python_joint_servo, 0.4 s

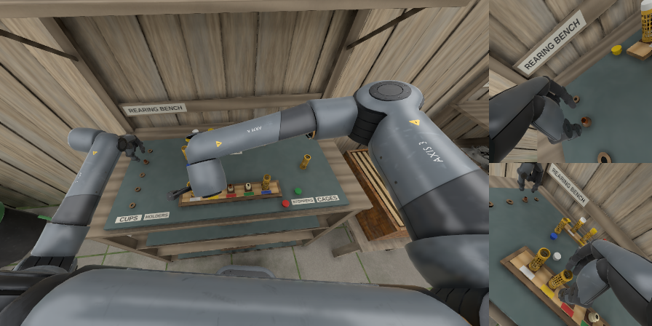R joints 90 24 -87 107 -130 75 -88, 398 140 130, 1 0 -100, 95 31 0, 37, tips 17 20 124, 26 73 124, 6 74 125, -13 40 64. L joints 2 43 6 99 36 -66 12, 554 488 78, 0 -1 -100, -99 -16 0, 18, tips 17 -23 124, 26 -70 125, 6 -44 75, -13 -40 67. Torso joints 735. Base. Head 3 53. Camera 124 4 621, 60 3 -80, 5 -100 0
right.servo_j([1.576, 0.419, -1.511, 1.872, -2.275, 1.307, -1.531])
right.gripper.move(0.037)
right.move_thumb(0.017, 0.020, 0.124)
right.move_index(0.026, 0.073, 0.124)
right.move_middle(0.006, 0.074, 0.125)
right.move_ring(-0.013, 0.040, 0.064)
left.servo_j([0.035, 0.745, 0.109, 1.732, 0.633, -1.159, 0.218])
left.gripper.move(0.018)
left.move_thumb(0.017, -0.023, 0.124)
left.move_index(0.026, -0.070, 0.125)
left.move_middle(0.006, -0.044, 0.075)
left.move_ring(-0.013, -0.040, 0.067)
torso.move(0.735)
base.move(0.000, 0.000, 0.000)
head.move(0.054, 0.924)

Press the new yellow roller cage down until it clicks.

right.servo_j([1.553, 0.425, -1.541, 1.891, -2.315, 1.270, -1.518])
right.move_ring(-0.013, 0.040, 0.067)
left.servo_j([0.038, 0.745, 0.107, 1.728, 0.632, -1.159, 0.217])
left.move_middle(0.006, -0.044, 0.074)
left.move_ring(-0.013, -0.040, 0.066)
head.move(0.057, 0.924)
